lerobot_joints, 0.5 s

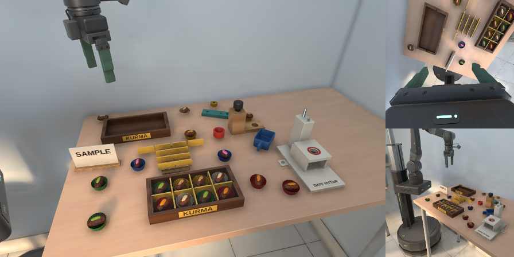R joints -1 18 90 0 71 1, 474 -58 1081, 0 0 -100, 0 -100 0, 110. Torso joints 464. Base. Camera 321 -622 1286, 49 65 -58, 79 -62 -2
{"j1.pos": -1.1, "j2.pos": 18.4, "j3.pos": 90.4, "j4.pos": 0.0, "j5.pos": 71.3, "j6.pos": 1.1, "grip.pos": 100, "t1.pos": 463.6, "forward.pos": 0.0, "left.pos": 0.0, "turn_left.pos": 0.0}

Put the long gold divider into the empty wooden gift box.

{"j1.pos": -1.1, "j2.pos": 18.4, "j3.pos": 90.4, "j4.pos": 0.0, "j5.pos": 71.3, "j6.pos": 1.1, "grip.pos": 100, "t1.pos": 463.6, "forward.pos": 79.3, "left.pos": 52.0, "turn_left.pos": -16.0}
